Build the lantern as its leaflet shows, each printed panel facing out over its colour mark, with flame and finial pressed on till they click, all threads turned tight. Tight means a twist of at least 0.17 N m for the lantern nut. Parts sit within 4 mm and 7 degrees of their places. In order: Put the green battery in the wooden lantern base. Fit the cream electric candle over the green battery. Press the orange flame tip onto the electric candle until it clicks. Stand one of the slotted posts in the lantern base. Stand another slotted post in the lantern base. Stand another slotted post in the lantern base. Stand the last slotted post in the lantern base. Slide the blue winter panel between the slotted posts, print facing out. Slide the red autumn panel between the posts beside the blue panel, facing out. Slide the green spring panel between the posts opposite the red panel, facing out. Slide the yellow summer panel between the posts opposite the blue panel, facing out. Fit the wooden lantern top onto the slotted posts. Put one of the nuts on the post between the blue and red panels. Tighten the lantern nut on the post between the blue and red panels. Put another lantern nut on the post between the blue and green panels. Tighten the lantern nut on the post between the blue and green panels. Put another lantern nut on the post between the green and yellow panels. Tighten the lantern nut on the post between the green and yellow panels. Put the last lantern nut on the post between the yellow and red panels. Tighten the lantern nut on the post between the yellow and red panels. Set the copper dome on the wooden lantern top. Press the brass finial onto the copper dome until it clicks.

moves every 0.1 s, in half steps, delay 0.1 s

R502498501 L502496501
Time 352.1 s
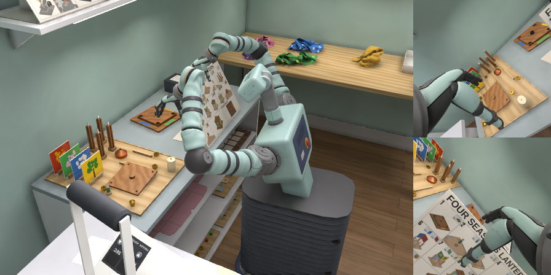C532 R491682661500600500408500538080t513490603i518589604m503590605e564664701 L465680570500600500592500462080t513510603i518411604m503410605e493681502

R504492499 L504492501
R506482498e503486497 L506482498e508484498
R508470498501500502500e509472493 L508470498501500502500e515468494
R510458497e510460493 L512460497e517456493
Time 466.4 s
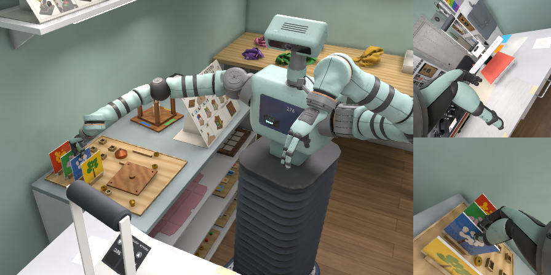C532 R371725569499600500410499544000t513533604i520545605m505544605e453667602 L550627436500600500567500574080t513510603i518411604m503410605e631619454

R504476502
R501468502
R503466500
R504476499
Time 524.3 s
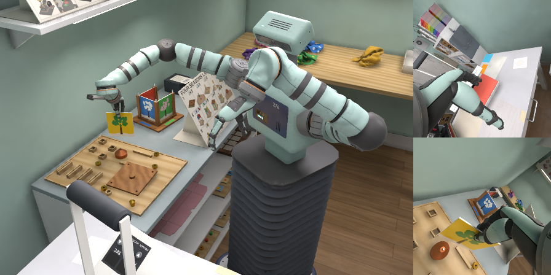C532 R407701612500600500530500596000t511534605i520542605m505546605e460635627 L511627452500600500584500555080t513510603i518411604m503410605e594619448

R532470558501568498500
R528472557501568498500
R527474554500568500500
R527474554500568500500
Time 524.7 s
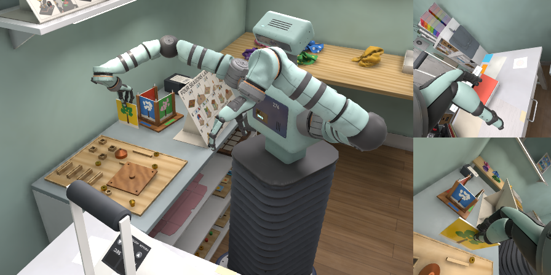C532 R412695625500600500573500568000t511534605i520542605m505546605e462634633 L511627451500600500584500555080t513510603i518411604m503410605e594619448

R527474552501568498500
R526476550501568498500
R524476549500566500500
R525478548500566500500
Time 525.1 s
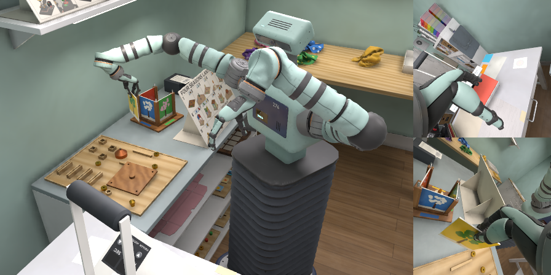C532 R417691635500600500596500529000t511534605i520542605m505546605e465634641 L511627452500600500584500555080t513510603i518411604m503410605e594619448

R525480548500568500500
R524480546498568499500
R524480546498566499500
R524482546500566500500
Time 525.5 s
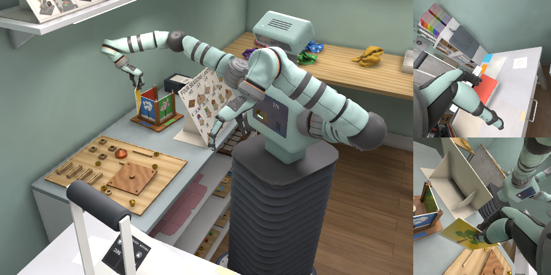C532 R422686646500600500597500477000t511534605i520542605m505546605e470635652 L511627452500600500584500555080t513510603i518411604m503410605e594619448

R524482546500566500500
R522484548500566500500
R522486548500566500500
R522486548500568500500
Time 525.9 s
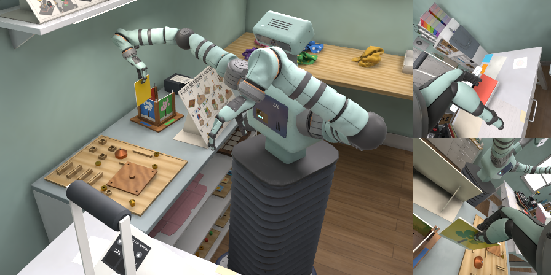C532 R426683658500600500570500428000t511534605i520542605m505546605e479636663 L511627452500600500584500555080t513510603i518411604m503410605e594619448

R524486549500568500500
R524488552500568500500
R524490555500568500500
R526492556500566500500
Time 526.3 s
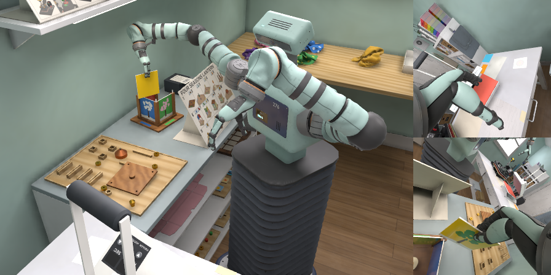C532 R430681667500600500531500405000t511534605i520542605m505546605e492635674 L511627452500600500584500555080t513510603i518411604m503410605e594619448

R526492559500566500500
R526494562500568500500
R528496563500568500500
R530498567502566501500e569510524
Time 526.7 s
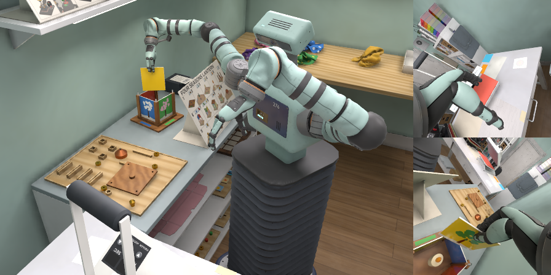C532 R436680682500600500474500404000t511534605i520542606m505546605e507635681 L511627452500600500584500555080t513510603i518411604m503410605e594619448

R529500571502566501500t506518493i499496498
R528502569500562500500
R524510555500546500500
R516516534500526500500
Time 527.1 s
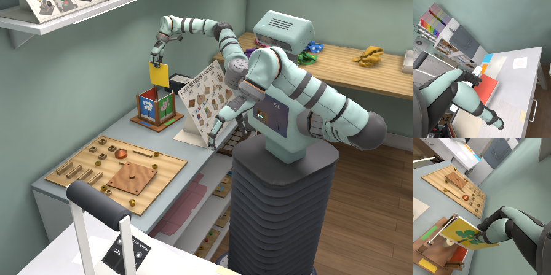C532 R441681698500600500431500428000t512534605i520542606m505546605e520637685 L511627452500600500584500555080t513510603i518411604m503410605e594619448

R508510515502512501500
hold
hold
hold
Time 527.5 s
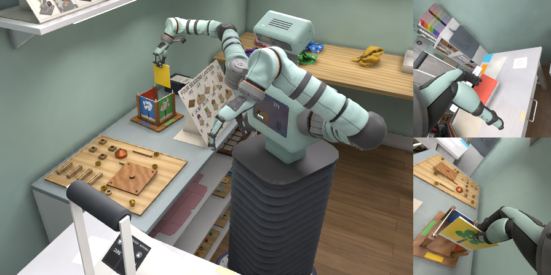C532 R443684702500600500422500437000t512534605i520542606m505546605e524637685 L511627452500600500584500555080t513510603i518411604m503410605e594619448

hold
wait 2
R503496497
hold
hold
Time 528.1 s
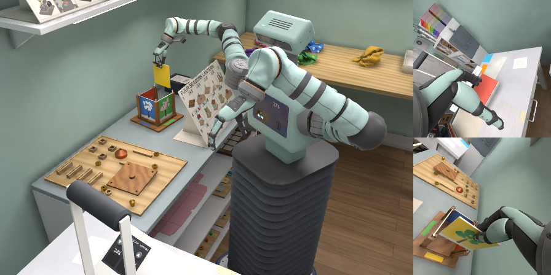C532 R443684702500600500422500437000t512534605i520542606m505546605e524637685 L511627452500600500584500555080t513510603i518411604m503410605e594619448

hold
R508500499500496500500
R511504499502494501500
R508510496502496501500
R504516498
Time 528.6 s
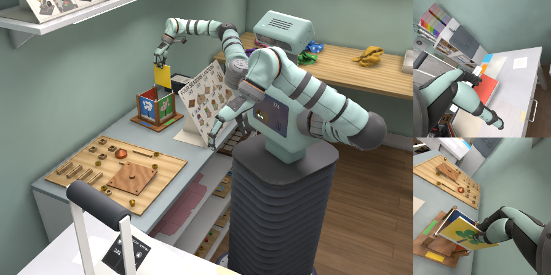C532 R444685702500600501424500435000t512534605i520542606m505546605e524638686 L511627452500600500584500555080t513510603i518411604m503410605e594619448

R503514500
R503510500
hold
R504498498
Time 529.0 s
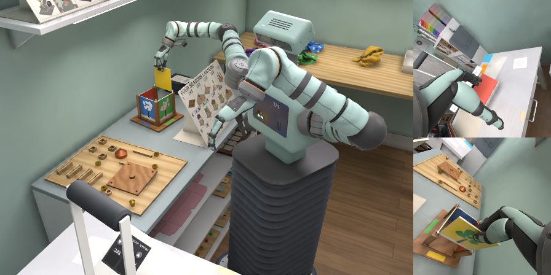C532 R444689702499600501424500435000t512534605i520542606m505546605e524639686 L511627452500600500584500555080t513510603i518411604m503410605e594619448

hold
hold
hold
R500496500500498500500
hold
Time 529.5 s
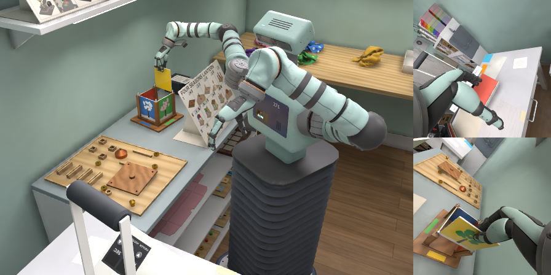C532 R444689702499600501424500435000t512534605i520543606m505546605e525639686 L511627452500600500584500555080t513510603i518411604m503410605e594619448

hold
hold
hold
R503496500500498500500
hold
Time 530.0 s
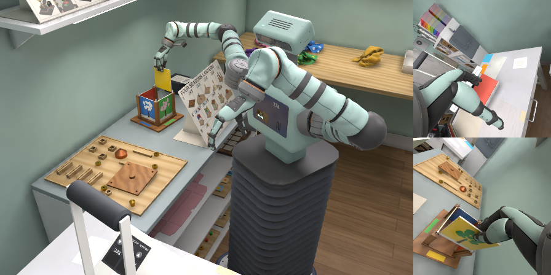C532 R444689702500600501425500434000t512534605i520543606m505546605e524639686 L511627452500600500584500555080t513510603i518411604m503410605e594619448

R503494500
hold
hold
hold
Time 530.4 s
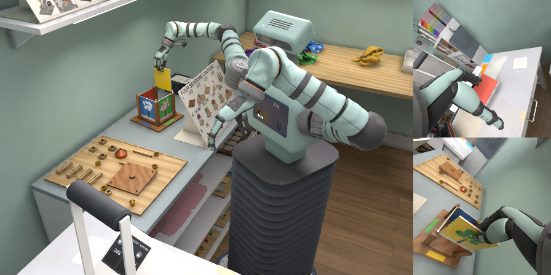C532 R444689702500600501425500433000t512534605i520543606m505546605e523639686 L511627452500600500584500555080t513510603i518411604m503410605e594619448

R504496498502498501500
hold
hold
hold
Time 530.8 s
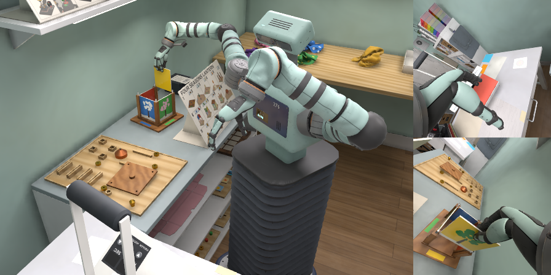C532 R444689702499600502426500433000t512534605i520543606m505546605e524639686 L511627452500600500584500555080t513510603i518411604m503410605e594619448

hold
R503496497500498500500i498495497
R502496494
R503496497500498500500
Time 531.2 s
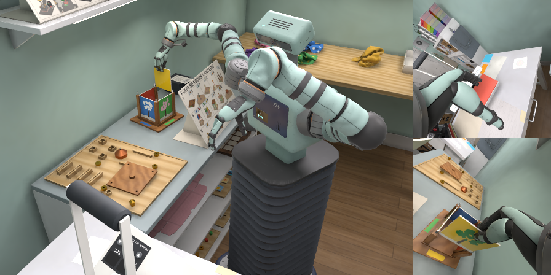C532 R444689702499600501426500432000t512534605i520543606m505546605e523639686 L511627452500600500584500555080t513510603i518411604m503410605e594619448

hold
hold
R504496498
R506496500
hold
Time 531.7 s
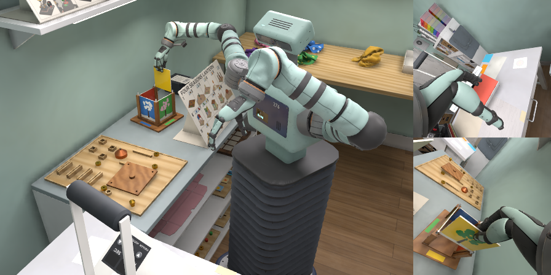C532 R444689702499600501427501432000t512534605i520543606m505546605e523639686 L511627452500600500584500555080t513510603i518411604m503410605e594619448

hold
hold
R503496500500498500500
hold
hold
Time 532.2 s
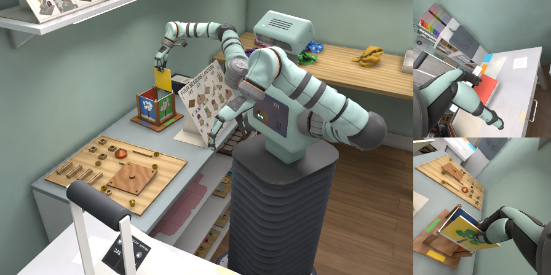C532 R444689702500600501427501431000t512534605i520543606m505546605e523639686 L511627452500600500584500555080t513510603i518411604m503410605e594619448

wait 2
R503494500
R502496501
R503498500
R503500500e500510503
R503502500
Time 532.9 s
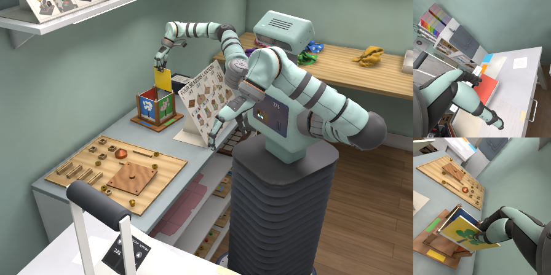C532 R444690702500600501428501431000t512534605i520543606m505546605e523639686 L511627452500600500584500555080t513510603i518411604m503410605e594619448

R503502500
R504500498t504519493i499495498
hold
hold
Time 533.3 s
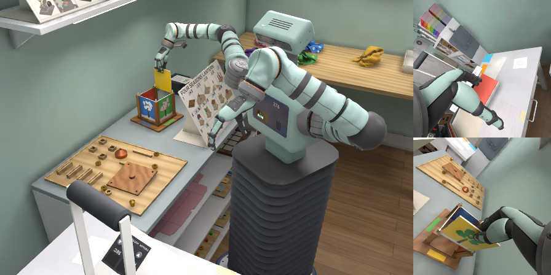C532 R444691702500600501428501431000t512534605i520543606m505546605e523640686 L511627452500600500584500555080t513510603i518411604m503410605e594619448

hold
R503508500
R501522498
R501534498
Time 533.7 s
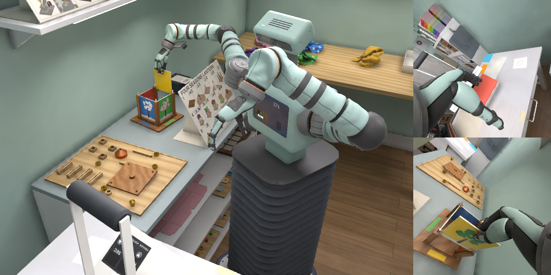C532 R444693702499600501428501431000t512534605i520543606m505546605e523641686 L511627452500600500584500555080t513510603i518411604m503410605e594619448

R503542500
R503546500
R501546498
R501544498
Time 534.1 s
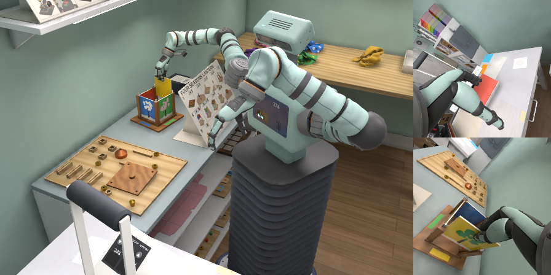C532 R444703702500600501428501431000t512534605i520543606m505546605e522644686 L511627452500600500584500555080t513510603i518411604m503410605e594619448

R503544500
R503542500e493526502
R504538498
R503530500
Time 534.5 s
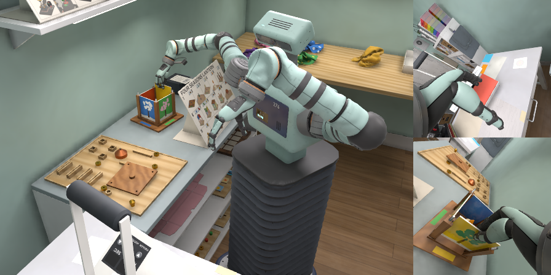C532 R444714702500600501428500431000t512534605i520543606m505546605e520648687 L511627452500600500584500555080t513510603i518411604m503410605e594619448

R503524500
R501516498
R501510498
hold
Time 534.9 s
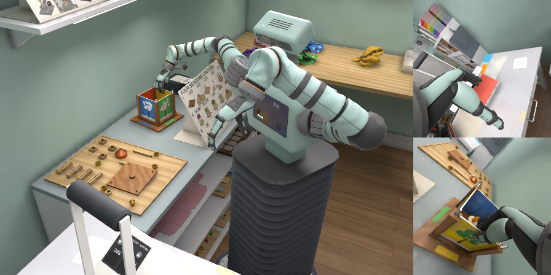C532 R444720702500600501428501431000t512534605i520543606m505546605e519652687 L511627452500600500584500555080t513510603i518411604m503410605e594619448

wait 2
Rt502510497i499498499m500497499
Rt500499500i500501500m500499500
Rm500501500
Rt500499500i500502501m500502500
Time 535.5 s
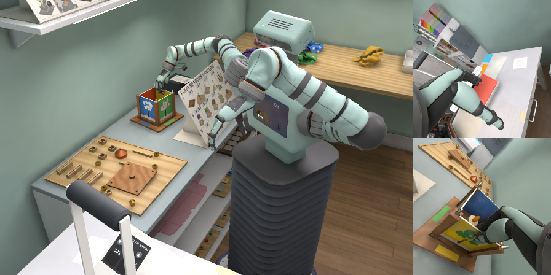C532 R444720702500600501428501431000t511532606i520543606m505546605e519652687 L511627452500600500584500555080t513510603i518411604m503410605e594619448

Rt501499500i500504501m500503500
Rt501499499i500506501m500504500
Rt501493499i499508499m500508500
Rt501494499i500511500m500506500
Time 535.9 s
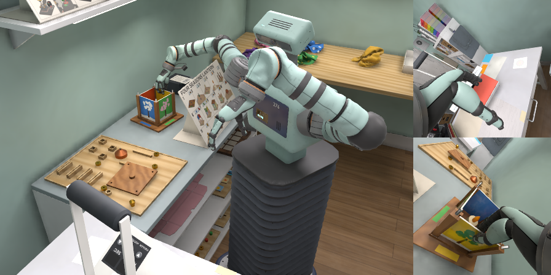C532 R444720702500600501428501431004t512530605i519545606m505550605e519652687 L511627452500600500584500555080t513510603i518411604m503410605e594619448

Rt501496500i501509500m500502500
Ri501503500
Rt500501500i501499499m500498500
hold
hold
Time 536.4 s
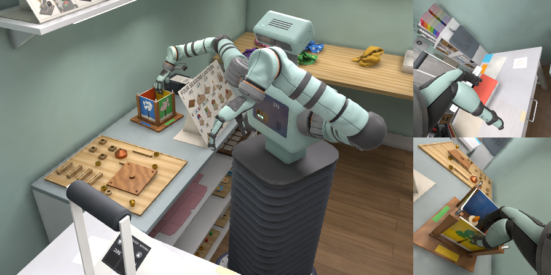C532 R444720702500600501428501431015t513526605i520553606m505553605e519652687 L511627452500600500584500555080t513510603i518411604m503410605e594619448

R503486500
R503476500
R504462498
R504450498
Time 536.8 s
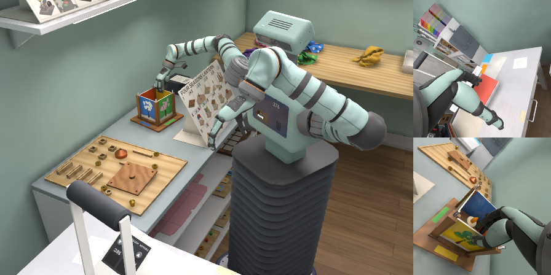C532 R444717702500600501428501431013t513526605i520552605m505552605e519651687 L511627452500600500584500555080t513510603i518411604m503410605e594619448

R503440500
R501434498
R501438498e508482499
R503448500
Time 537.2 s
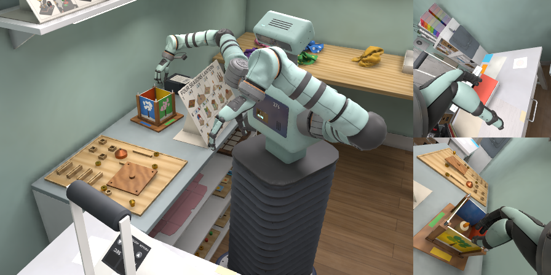C532 R444704702499600502428501431013t513526605i520552605m505552605e521645686 L511627452500600500584500555080t513510603i518411604m503410605e594619448

R503462500
R503476500
R503486500
hold
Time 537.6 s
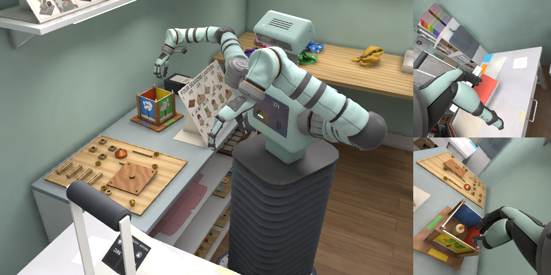C532 R444698702500600501428501431013t513526605i520552605m505552605e522642686 L511627452500600500584500555080t513510603i518411604m503410605e594619448

hold
R497502466500498500500t500498500i500503500m500503500
R490508434500494500500t500492500i500508500m500508500
R487510410500492500500t500489500i500511500m500511500
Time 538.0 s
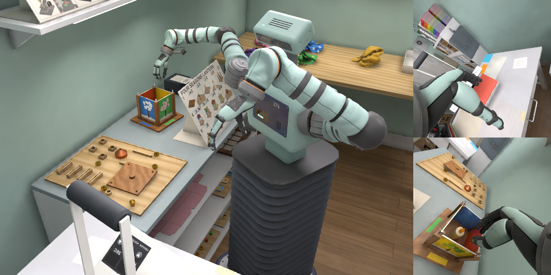C532 R443699697500600501429501430015t512526605i520553605m505554605e523642686 L511627452500600500584500555080t513510603i518411604m503410605e594619448

R484514395498492499500e503502500
R482516391498490499500e493504499
R481516389500488500500e481500497
R482516388500488500500
